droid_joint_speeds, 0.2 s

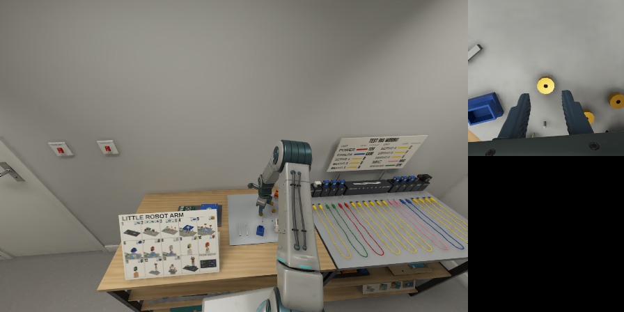R joints 15 51 6 101 -10 28 -58, 569 -98 74, 0 0 -100, 82 -57 0, 37. Torso joints 589. Base. Camera 11 139 858, 81 -10 -57, -12 -99 0

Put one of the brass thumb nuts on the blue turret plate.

[-0.03, 0.22, -0.03, -0.07, -0.03, -0.15, 0.03, 0.66, 0.001, 0.000, 0.000, 0.00]
